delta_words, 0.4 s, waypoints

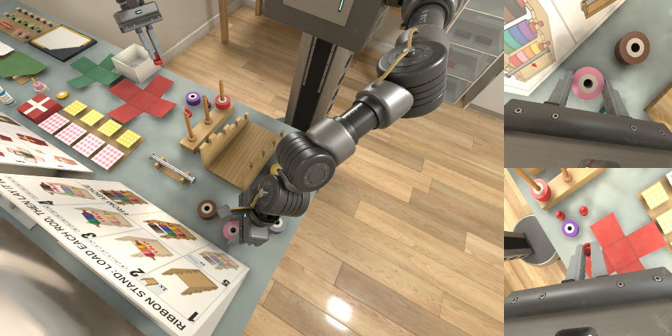R -269 454 679, 29 89 -35, -77 0 -64, 11. L -24 596 198, -46 89 -2, -4 0 100, 47. Camera 1437, 3 84 53, 100 -3 0

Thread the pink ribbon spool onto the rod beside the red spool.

R right 0 close 11 L left 1 up 35 away 4 tipaway 0 close 9
